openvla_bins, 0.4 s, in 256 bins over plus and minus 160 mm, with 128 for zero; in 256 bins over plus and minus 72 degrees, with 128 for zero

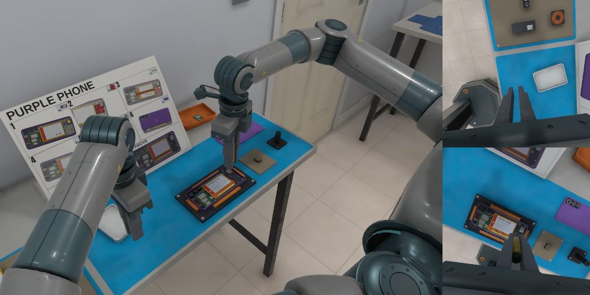R 26 35 900, -1 75 66, 49 -57 66, 14. L -187 179 715, -1 75 66, -69 -48 54, 13. Base. Camera 1545, 0 -75 -66

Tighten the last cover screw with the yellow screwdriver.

128 123 124 129 131 131 0 128 128 128 128 128 128 25 128 128 128
